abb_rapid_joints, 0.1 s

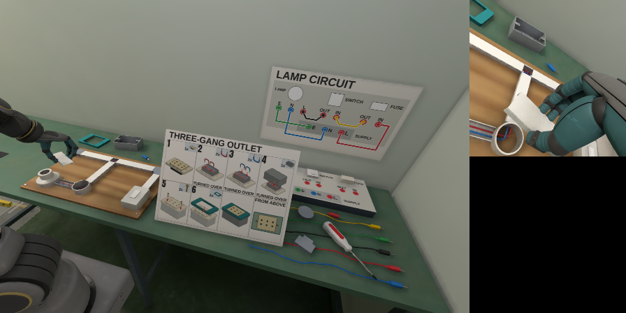R joints -123 19 -82 110 -13 50 73, 378 258 159, -4 7 -100, 93 -36 -6, 23, tips 13 21 104, 18 56 105, 3 56 105. Torso joints 492. Base. Camera -41 -376 600, 80 14 -58, 23 -97 8
MoveAbsJ [-122.8,19.2,-81.9,110.4,-12.7,50.3,73.0], vmax, fine, tool0;
g_MoveTo 22.5;
Set_thumb [12.7,21.1,104.5];
Set_index [17.6,56.1,105.1];
Set_middle [3.4,56.4,105.1];
Set_torso [492.2];
Set_base [0.0,0.0,0.0];

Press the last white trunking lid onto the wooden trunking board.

MoveAbsJ [-100.2,20.8,-59.2,112.6,-1.5,31.5,54.1], vmax, fine, tool0;
g_MoveTo 7.6;
Set_thumb [14.1,36.9,99.8];
Set_index [17.0,46.7,102.5];
Set_middle [4.0,49.8,103.5];
